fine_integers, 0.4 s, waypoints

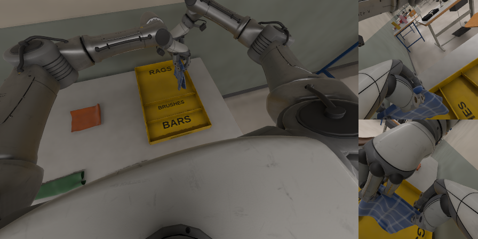R 711 -195 1011, 0 3 -100, 3 100 3, 2, tips 17 39 134, 25 57 136, 7 57 136, -11 46 60. L 599 -193 1010, -1 -1 -100, 2 100 -1, 1, tips 17 -43 132, 25 -60 135, 6 -59 134, -11 -46 61. Base. Camera 116 -21 1461, 41 -14 -90, -31 -95 0
71100,-19540,101072,440,31386,396,165,1670,3922,13393,2545,5728,13567,669,5685,13566,-1075,4627,6006,59898,-19299,100989,-383,-31325,187,56,1744,-4289,13238,2549,-5988,13457,599,-5943,13440,-1066,-4605,6077,0,0,0

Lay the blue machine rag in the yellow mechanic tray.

70996,-26534,97612,421,31404,342,0,1873,5595,12797,2311,4748,13168,631,4808,13080,-1071,4565,6061,59623,-26370,97567,-388,-31387,228,0,1846,-5399,12834,2431,-5376,13236,603,-5329,13121,-1063,-4588,6084,-5,-14,-1
